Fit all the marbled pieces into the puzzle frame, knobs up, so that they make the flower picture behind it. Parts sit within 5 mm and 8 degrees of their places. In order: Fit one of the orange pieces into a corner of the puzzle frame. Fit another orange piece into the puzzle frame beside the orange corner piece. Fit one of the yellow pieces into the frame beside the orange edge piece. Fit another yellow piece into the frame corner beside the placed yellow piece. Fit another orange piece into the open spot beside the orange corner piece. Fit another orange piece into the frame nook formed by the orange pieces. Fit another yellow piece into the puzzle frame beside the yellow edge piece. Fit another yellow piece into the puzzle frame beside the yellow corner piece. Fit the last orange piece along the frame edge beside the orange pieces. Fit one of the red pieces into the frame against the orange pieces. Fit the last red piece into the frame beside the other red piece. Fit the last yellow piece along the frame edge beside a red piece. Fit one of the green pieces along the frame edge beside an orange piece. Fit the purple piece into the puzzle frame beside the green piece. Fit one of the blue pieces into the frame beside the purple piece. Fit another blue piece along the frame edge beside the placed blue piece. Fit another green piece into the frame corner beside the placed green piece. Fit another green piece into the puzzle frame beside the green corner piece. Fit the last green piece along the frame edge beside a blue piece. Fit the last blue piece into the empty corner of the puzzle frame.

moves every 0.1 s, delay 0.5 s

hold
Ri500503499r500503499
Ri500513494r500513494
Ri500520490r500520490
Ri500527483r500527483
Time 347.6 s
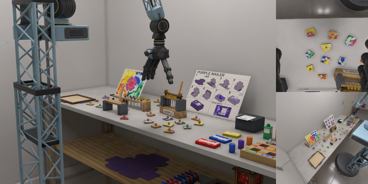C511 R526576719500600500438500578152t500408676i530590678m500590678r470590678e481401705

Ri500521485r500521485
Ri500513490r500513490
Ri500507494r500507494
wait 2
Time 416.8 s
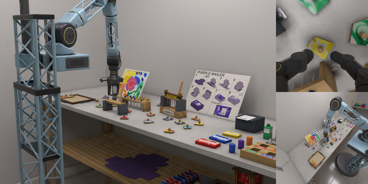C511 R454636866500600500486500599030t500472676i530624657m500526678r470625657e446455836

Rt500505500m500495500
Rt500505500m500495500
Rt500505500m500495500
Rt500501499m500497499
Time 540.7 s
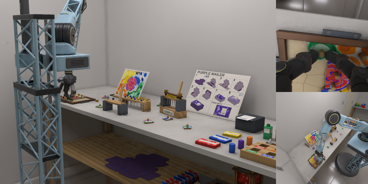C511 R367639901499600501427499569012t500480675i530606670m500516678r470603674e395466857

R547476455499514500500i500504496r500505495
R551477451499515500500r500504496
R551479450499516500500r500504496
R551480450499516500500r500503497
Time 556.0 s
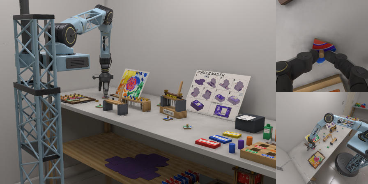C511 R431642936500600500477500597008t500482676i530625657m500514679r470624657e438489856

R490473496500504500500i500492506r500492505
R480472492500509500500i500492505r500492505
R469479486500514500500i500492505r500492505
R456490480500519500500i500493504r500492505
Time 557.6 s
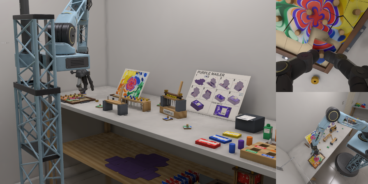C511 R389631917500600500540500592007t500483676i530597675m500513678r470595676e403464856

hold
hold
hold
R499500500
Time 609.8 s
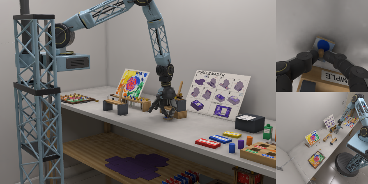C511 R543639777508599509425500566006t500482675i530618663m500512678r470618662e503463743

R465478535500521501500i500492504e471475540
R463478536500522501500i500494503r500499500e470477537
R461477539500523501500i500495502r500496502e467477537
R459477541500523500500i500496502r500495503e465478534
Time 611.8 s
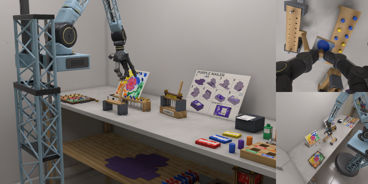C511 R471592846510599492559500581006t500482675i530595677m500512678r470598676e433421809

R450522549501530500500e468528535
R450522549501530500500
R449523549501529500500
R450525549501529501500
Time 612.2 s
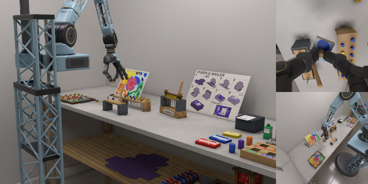C511 R450600866506599489588500548006t500482675i530594677m500512678r470598676e422429825

R451526548501529500500
R457530542501526500500
R463534535501522500500
R475538525501515500500
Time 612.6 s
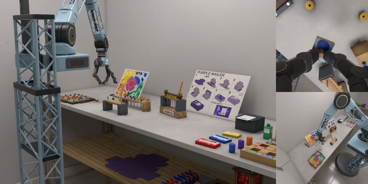C511 R429608886501599487600500508006t500482675i530594677m500512678r470598676e408440840

R486539515501509500500
R494532506501505500500
R499522501
R501511500
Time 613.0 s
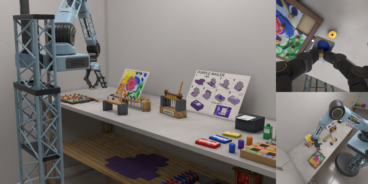C511 R411618903497599487596499472006t500482675i530594677m500512678r470598676e394455851

hold
hold
hold
R500499499501500500500
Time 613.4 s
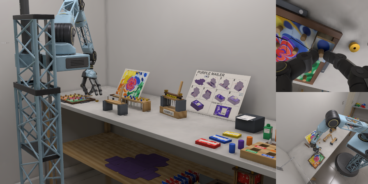C511 R401634913495599488588499453006t500482675i530594677m500512678r470598676e389469859

R500500498502499499500
R501501497503499499500
R500503498503499499500
R501505499
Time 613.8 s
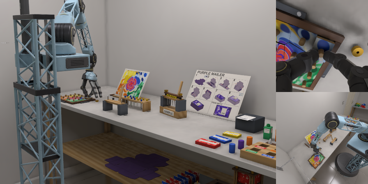C511 R401637913495599489588499453006t500482675i530594677m500512678r470598676e390471860

R500506500
R500505500
R500504500
R500503500
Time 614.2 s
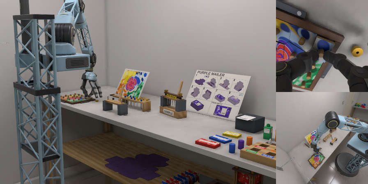C511 R401637912495599491589500453006t500482675i530594677m500512678r470598676e389470859

R500502500
hold
hold
R500501499t500505499m500492497
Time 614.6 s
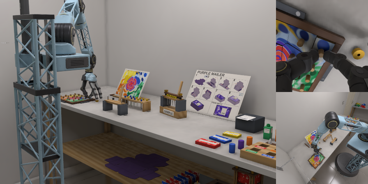C511 R401639912496600492589500454006t500482675i530594677m500512678r470598676e390471860

Rt500501499m500498499
Rt500499500m500501500
hold
R501500500t500499500m500501500
R501499500t500499500m500501500
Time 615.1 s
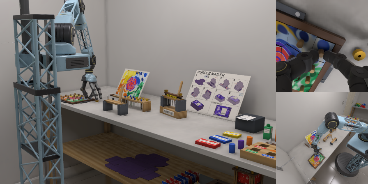C511 R401640912496600493589500454006t500482675i530594677m500512678r470598676e390472860

R500495500t500496500m500504500
R499489500t500491500i500511494m500510500r500510494
R497479502t500489500i500519490m500512500r500515491
R494469504501500500500t500488500i500523486m500513500r500516490
R486460510502500499500t500488500m500512500r500515490
R479455514503500498500t500488500i500507494m500512500r500512491
R474457518504499497500t500491500i500505496m500509500r500508493
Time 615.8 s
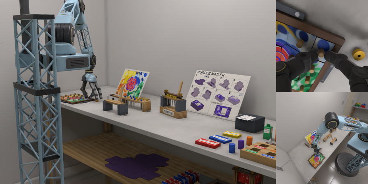C511 R402640912496600492589500454011t500480675i530594677m500515678r470598676e390471860

R474463519504500497500i500505496
R480474515503500498500t500499500r500503497
R487484510i500505495
R495493505
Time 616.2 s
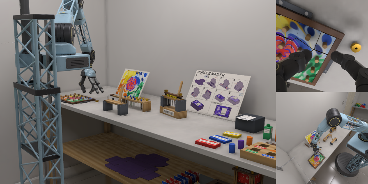C511 R399629914496600494589501453039t500467676i530617664m500529678r470616665e387463856

hold
hold
R500500499
hold
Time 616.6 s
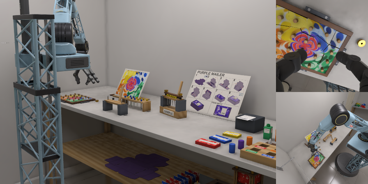C511 R390615921500600499589500454056t500459676i530621661m500538678r470623658e376454850

hold
hold
hold
hold
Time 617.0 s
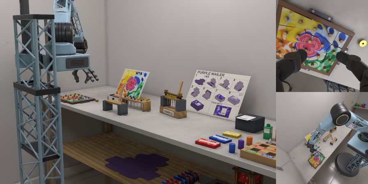C511 R388612923500600500589500454056t500459676i530624657m500538678r470625657e375454850

hold
hold
hold
hold
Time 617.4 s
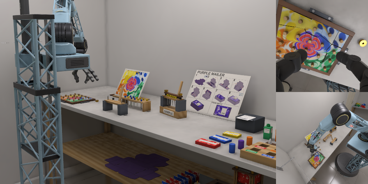C511 R388612922500600500589500454056t500459676i530625657m500538678r470625657e375453850

hold
hold
hold
hold
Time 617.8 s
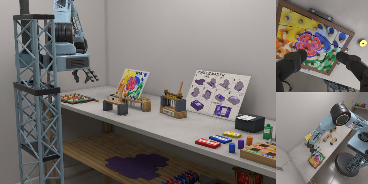C511 R388612922500600500589500454056t500459676i530625657m500538678r470625657e375453849

done
